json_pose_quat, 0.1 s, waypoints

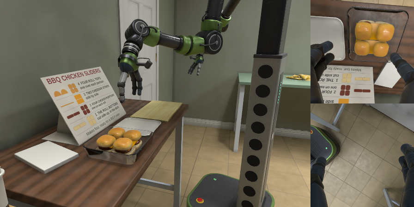R 514 -478 140, 19 32 -93, 78 -62 -6, 126, tips 0 -75 146, 12 74 147, -12 74 147. L 254 646 210, 0 0 -100, -24 97 0, 100, tips 0 59 145, 12 -58 146, -12 -58 147. Base. Camera -274 1246 401, 55 -79 -27, -82 -57 0
{"right": {"position": [0.514, -0.478, 0.140], "rotation": [0.104, -0.887, -0.422, -0.154], "gripper": 0.126, "thumb": [0.000, -0.075, 0.146], "index": [0.012, 0.074, 0.147], "middle": [-0.012, 0.074, 0.147]}, "left": {"position": [0.254, 0.646, 0.210], "rotation": [0.001, -0.121, 0.993, 0.002], "gripper": 0.100, "thumb": [0.000, 0.059, 0.145], "index": [0.012, -0.058, 0.146], "middle": [-0.012, -0.058, 0.147]}, "base": [0.000, 0.000, 0.000]}

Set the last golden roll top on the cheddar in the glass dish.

{"done": true}
